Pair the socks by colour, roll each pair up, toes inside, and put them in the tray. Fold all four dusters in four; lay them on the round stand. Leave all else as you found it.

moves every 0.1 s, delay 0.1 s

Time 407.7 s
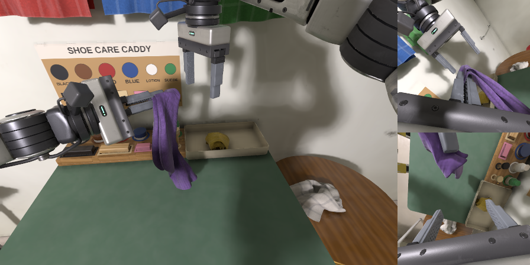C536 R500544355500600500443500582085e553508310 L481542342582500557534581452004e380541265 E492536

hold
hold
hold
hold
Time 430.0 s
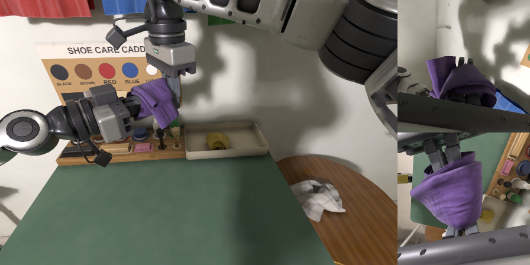C536 R485550345500600500443500582007e547508310 L481542342582500557443494582004e380542265 E492536

hold
hold
hold
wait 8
L499500501500499500510
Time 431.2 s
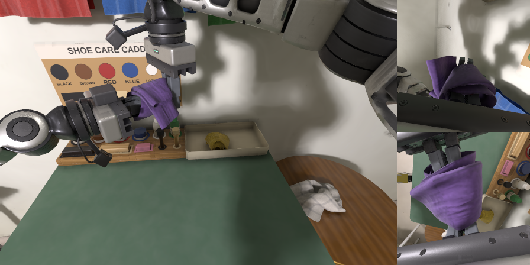C536 R485550345500600501442499582006e547508310 L481542342582500557443494582004e380542265 E492536

L499500501500499500505
hold
L499501502
hold
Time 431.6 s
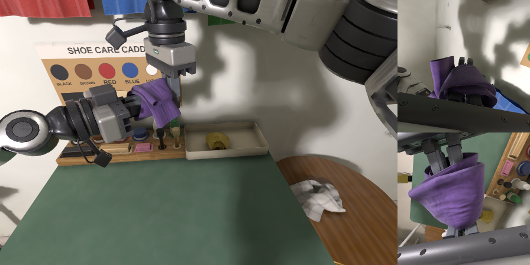C536 R485550345500600501442500582006e547509310 L481542342582500557443494582007e380542265 E492536

hold
hold
hold
hold
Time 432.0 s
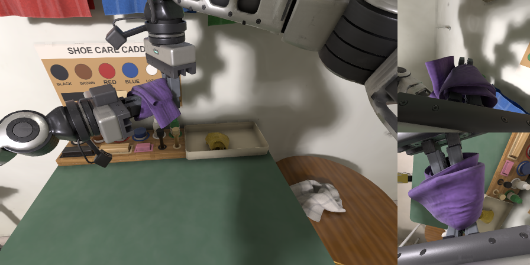C536 R485550345500600501442500582006e547509310 L481542342582500557443494582007e380542265 E492536

hold
R501499500
R502499501
R503500502
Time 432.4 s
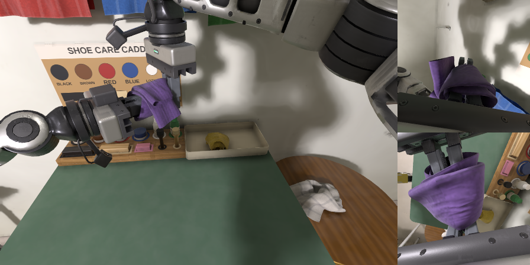C536 R485550345500600501442500582006e547509310 L481542342582500557443494582007e380542265 E492536

R505500502
R506500503
R506499504499501500504 L499500501
R506499504
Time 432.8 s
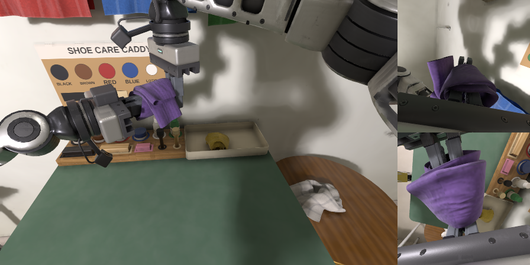C536 R487550346500600500442500582006e548509310 L481542342582500557443494582007e380542265 E492536

R506500504500500500500
R505500504
R505500503
R505500503
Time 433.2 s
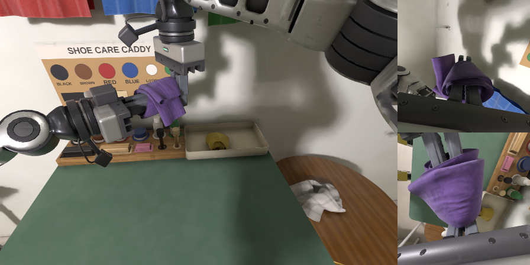C536 R489549348500600500443500582006e549509310 L481542342582500558442494582007e380542265 E492536

R505500503
R503500503
R502500502
hold
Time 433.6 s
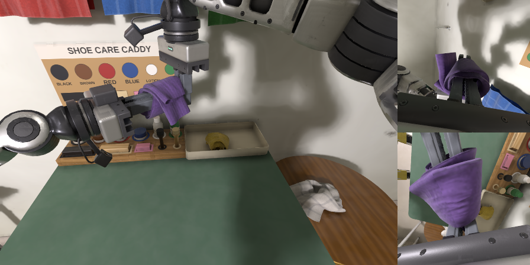C536 R491549349500600500443500582006e550509310 L481542342582500558442494582007e380542265 E492536

hold
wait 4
L500500500500500500495
hold
hold
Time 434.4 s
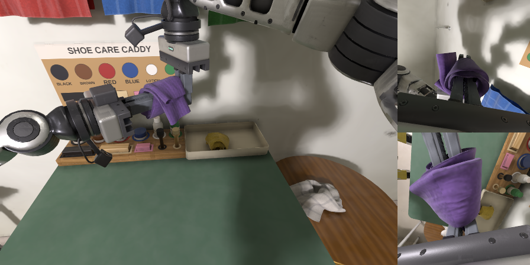C536 R491549349500600500443500582006e550509310 L481542342582500558442494581002e380542265 E492536

hold
hold
hold
hold
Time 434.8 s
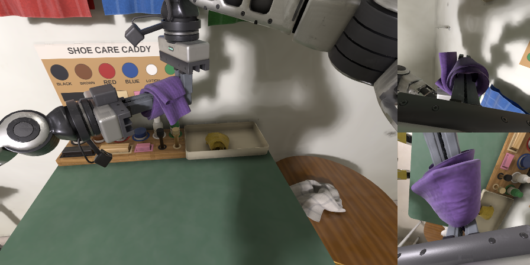C536 R491549349500600500443500582006e550509310 L481542342582500558442494581002e380542265 E492536

hold
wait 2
R501500499499500500540
R502499498499500500540
R500498497500500500540
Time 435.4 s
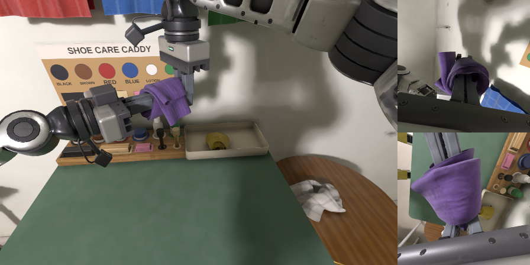C536 R491549349500600499443501582030e550509310 L481542342582500558442494581002e380542265 E492536

R498497496500500500540
R496498495500500500540
R495499495500500500524
R495500495
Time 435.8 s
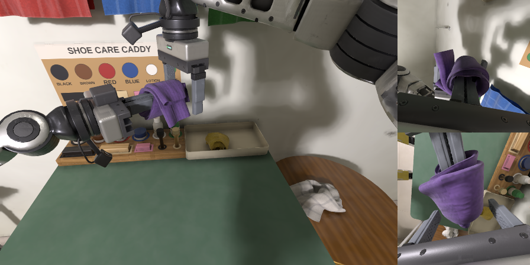C536 R490549347500600499443500582107e550509310 L481542342582500558442494581002e380542265 E492536

R494500495
R494499496
R494499496
R494500497
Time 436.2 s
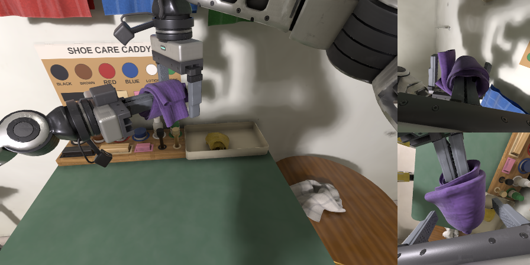C536 R488548345500600499442500582108e549508310 L481542342582500558442494581002e380542265 E492536

R495500497
R496500498
R497500498
R498500499
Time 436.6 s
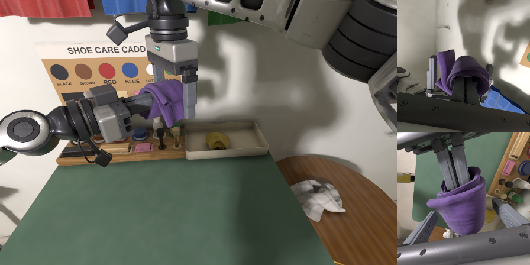C536 R486548344500600499442500582108e548508310 L481542342582500558442494581002e380542265 E492536

hold
hold
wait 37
R500500501500500500495
hold
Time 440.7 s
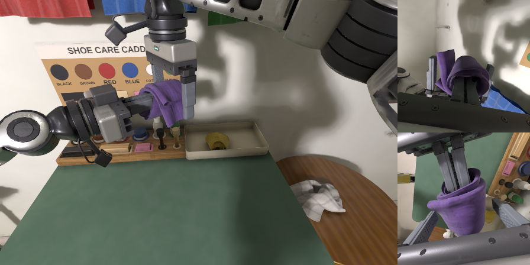C536 R485548344500600499442500582106e547508310 L481542342582500558442494581002e380542265 E492536

R499501501500500500495
hold
R499500501501500500495
R499500502
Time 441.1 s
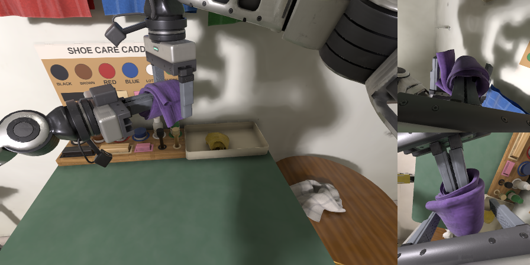C536 R485548344500600500443500582093e547508310 L481542342582500558442494581002e380542265 E492536

R499500501500500500495
R499500501
R500500500500500500495
R500500500
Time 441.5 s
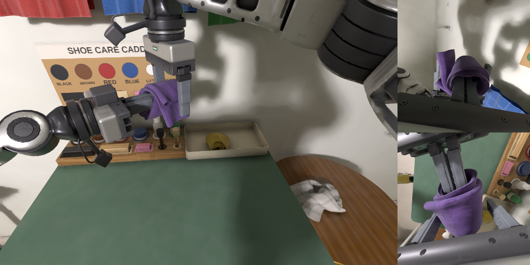C536 R485548345500600500443500582083e546508310 L481542342582500558442494581002e380542265 E492536

R500500500500500500495
hold
R500500500500500500495
hold
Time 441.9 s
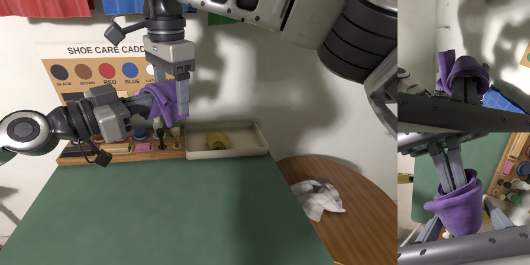C536 R485548345500600500443500582073e546508310 L481542342582500558442494581002e380542265 E492536

R500500500500500500495
hold
R500500500500500500495
hold
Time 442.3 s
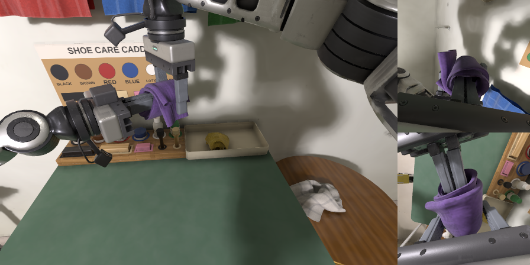C536 R485548345500600500443500582063e546508310 L481542342582500558442494581002e380542265 E492536

R500500500500500500495
hold
R500500500500500500495
hold
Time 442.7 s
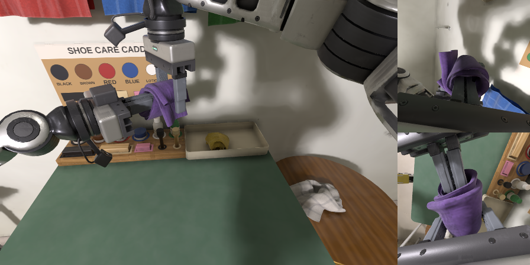C536 R485548345500600500443500582053e546508310 L481542342582500558442494581002e380542265 E492536

R500500500500500500495
hold
R500500500500500500495
hold
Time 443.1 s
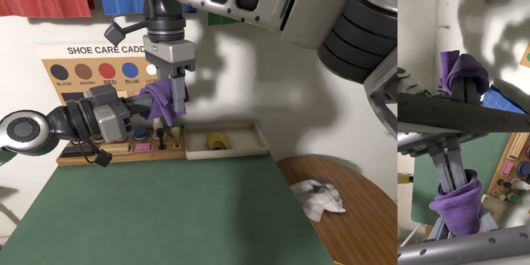C536 R485548345500600500443500582043e546508310 L481542342582500558442494581002e380542265 E492536

R500500500500500500495
hold
R500500500500500500495
hold
